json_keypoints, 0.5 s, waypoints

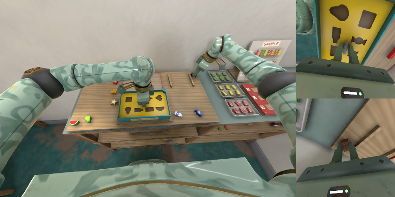R 640 -353 37, 13 17 -98, -77 63 0, 21. L 420 -3 66, 0 -1 -100, 100 -1 0, 19. Base. Camera 159 -5 488, 56 -4 -83, -7 -100 0
{"right": {"points": [624.5, -373.1, 154.6, 656.2, -366.3, 37.3, 624.5, -340.2, 37.4]}, "left": {"points": [420.2, -1.6, 186.1, 439.5, -2.9, 66.1, 400.7, -2.6, 66.1]}, "base": [0.0, 0.0, 0.000]}

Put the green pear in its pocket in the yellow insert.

{"right": {"points": [616.5, -360.1, 214.1, 644.7, -346.8, 96.8, 613.2, -328.9, 96.8]}, "left": {"points": [415.9, 24.5, 219.5, 435.3, 23.2, 99.5, 396.4, 23.4, 99.5]}, "base": [0.0, -0.1, 0.000]}
